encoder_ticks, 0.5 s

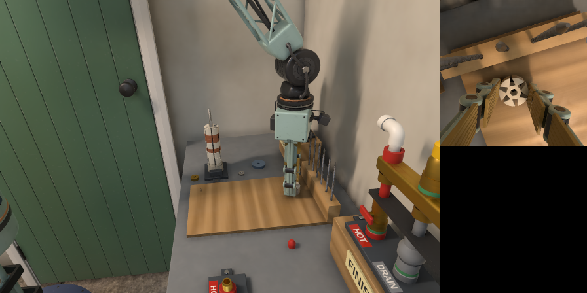R joints -6 65 80 0 35 31, 937 93 41, 0 -1 -100, -42 -91 1, 47. Torso joints 220. Base. Camera 737 -580 534, 0 89 -46, 100 -5 -9
1980,2789,2961,2043,2444,2400,47,220,0,0,2048

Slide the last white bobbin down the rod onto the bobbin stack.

1973,2753,2989,2043,2452,2390,42,220,0,0,2048
